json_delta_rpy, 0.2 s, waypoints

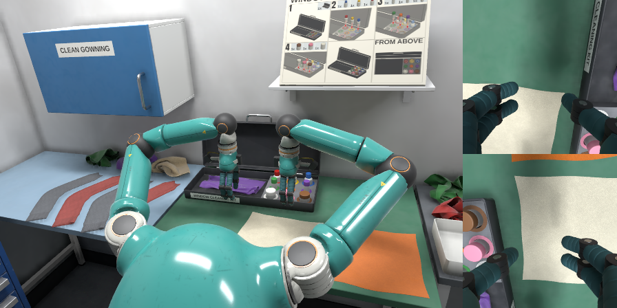R 436 -136 128, 5 0 -100, -100 1 -5, 49, tips 0 -33 145, 12 33 147, -12 32 147. L 435 57 122, 1 -1 -100, 100 0 1, 49, tips 0 34 146, 12 -33 147, -12 -33 147. Base. Camera -465 -302 698, 85 33 -42, 33 -94 -8

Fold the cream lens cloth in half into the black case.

{"right": {"position": {"x": -49.8, "y": -47.9, "z": -17.7}, "rotation": {"roll": 0.1, "pitch": -0.8, "yaw": 0.0}, "thumb": {"thumb_x": 0.0, "thumb_y": 0.5, "thumb_z": 0.0}, "index": {"index_x": 0.0, "index_y": -0.5, "index_z": 0.0}, "middle": {"middle_x": 0.0, "middle_y": -0.1, "middle_z": 0.0}}, "left": {"position": {"x": -46.4, "y": -43.6, "z": -17.9}, "rotation": {"roll": -0.1, "pitch": -1.1, "yaw": -0.1}, "grip": 0.40, "thumb": {"thumb_x": 0.0, "thumb_y": -0.9, "thumb_z": 0.1}, "index": {"index_x": 0.0, "index_y": 0.3, "index_z": 0.0}, "middle": {"middle_x": 0.0, "middle_y": 0.1, "middle_z": 0.0}}}
